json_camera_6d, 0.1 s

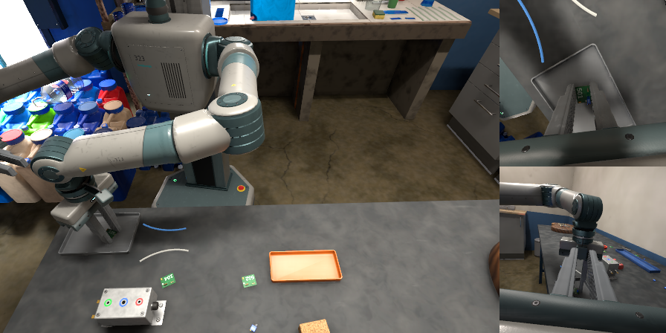R -524 -1 602, 95 22 -24, -33 68 -66, 18. L -354 170 689, 1 70 71, -33 67 -66, 24. Base. Camera 624, -1 -70 -71
{"right": {"position": [-0.524, -0.001, 0.602], "rotation": [-0.012, -0.702, -0.712, -0.326, 0.676, -0.661], "gripper": 0.018}, "left": {"position": [-0.354, 0.170, 0.689], "rotation": [0.944, 0.230, -0.237, -0.330, 0.671, -0.664], "gripper": 0.024}, "base": [0.000, 0.000, 0.000]}

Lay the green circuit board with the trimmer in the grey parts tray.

{"right": {"position": [-0.524, -0.001, 0.602], "rotation": [-0.012, -0.702, -0.712, -0.326, 0.676, -0.661], "gripper": 0.018}, "left": {"position": [-0.354, 0.170, 0.689], "rotation": [0.944, 0.230, -0.237, -0.330, 0.671, -0.664], "gripper": 0.038}, "base": [0.000, 0.000, 0.000]}
